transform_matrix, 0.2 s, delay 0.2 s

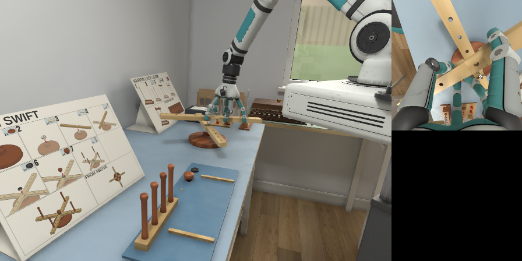R 616 -13 138, 3 10 -99, 95 -31 0, 28, tips 0 -23 147, 89 -29 145, 12 19 145, -12 18 146, -89 -29 145. Camera -209 736 428, 77 -56 -31, -58 -81 4
matrix: 0.313 0.949 0.031 0.616 0.944 -0.315 0.099 -0.013 0.104 -0.002 -0.995 0.138; gripper: 0.028; thumb: 0.000 -0.023 0.147; index: 0.089 -0.029 0.145; middle: 0.012 0.019 0.145; ring: -0.012 0.018 0.146; little: -0.089 -0.029 0.145

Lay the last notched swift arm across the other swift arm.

matrix: 0.387 0.921 0.046 0.678 0.915 -0.389 0.102 -0.040 0.111 0.003 -0.994 0.129; gripper: 0.014; thumb: 0.000 0.007 0.127; middle: 0.008 -0.005 0.132; ring: -0.008 -0.007 0.133
